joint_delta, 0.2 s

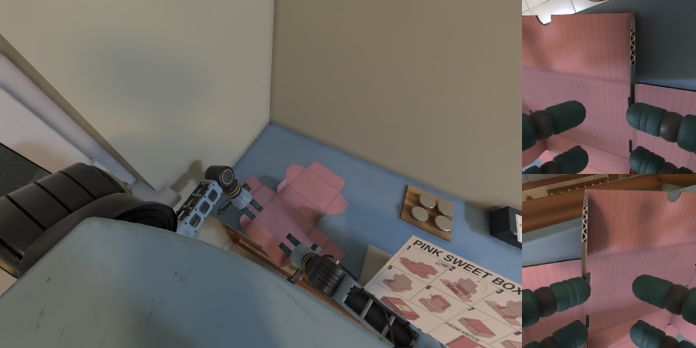R joints 18 33 -82 108 8 -54 5, 284 3 66, 28 37 -89, 12 90 41, 25, tips 18 -19 107, 19 22 109, -19 22 109, -19 -23 109. L joints -17 7 6 103 36 -84 -114, 335 200 66, 8 -45 -89, 31 86 -41, 24, tips 19 18 107, 19 -22 109, -19 -22 109, -19 22 109. Torso joints 910. Base. Head 30 58. Camera 111 34 776, 46 27 -85, 50 -87 0

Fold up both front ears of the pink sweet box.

R496485505489491532506501t500499500i500500500m500500500r500500500 L489481486508516498504502t500502502i500500500m500500500r500500500 B500500500
